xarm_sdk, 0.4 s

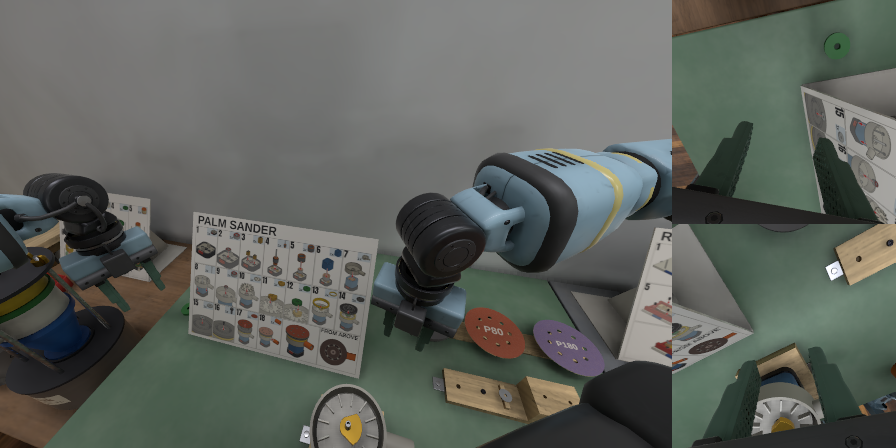R 332 -186 195, 0 -1 -100, -69 -72 0, 40. L 554 260 180, -9 -7 -99, 59 -81 0, 51. Base. Head -16 36. Camera 168 -24 565, 77 -22 -59, -28 -96 0
right.set_servo_cartesian([331.6, -186.1, 194.9, 179.7, -0.2, -43.9])
right.set_gripper_position(313)
left.set_servo_cartesian([553.7, 259.7, 180.3, -179.9, 6.5, 36.3])
left.set_gripper_position(393)
base.move(0.0, 0.0, 0.0)
head.move(-16.0, 36.5)

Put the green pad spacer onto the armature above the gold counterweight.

right.set_servo_cartesian([389.9, -276.6, 200.0, 180.0, -0.3, -63.0])
left.set_servo_cartesian([627.8, 252.4, 116.6, -179.6, 8.6, 55.6])
base.move(0.1, 0.1, 0.0)
